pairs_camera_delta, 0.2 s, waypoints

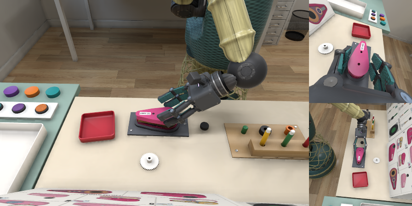R 36 19 618, -79 42 45, 4 -69 72, 58. Camera 1311, -1 -72 -69

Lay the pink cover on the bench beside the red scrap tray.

position x=-17 y=-2 z=-26 rotation rx=+0.1 ry=-0.4 rz=-0.3 grip=-10
